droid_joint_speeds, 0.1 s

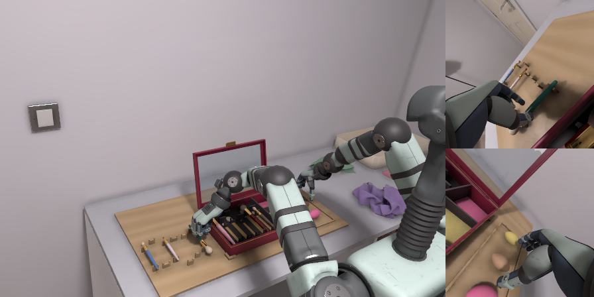R joints 145 -10 -14 107 -10 -3 13, 567 -243 928, -1 0 -100, 98 -18 -1, 72, tips 13 -3 105, 18 81 105, 3 81 105, -10 83 102. L joints 119 -13 19 63 73 -42 53, 570 198 893, 0 0 -100, -2 -100 0, 10, tips 12 -23 105, 13 -55 106, 6 -37 62, -8 -34 55. Torso joints 653. Base. Camera -226 695 1670, 74 -51 -45, -53 -84 8

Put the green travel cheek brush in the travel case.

[-0.01, 0.01, 0.00, 0.00, 0.00, 0.00, -0.01, 0.10, 0.000, 0.000, 0.000, 0.000, 0.000, 0.000, 0.000, 0.000, 0.000, 0.000, 0.000, 0.000, -0.12, -0.01, -0.01, -0.06, -0.03, 0.05, 0.05, 0.88, 0.000, 0.000, 0.000, 0.000, 0.000, 0.000, 0.000, 0.000, 0.000, 0.000, 0.000, 0.000, 0.000, 0.000, 0.000, 0.00]
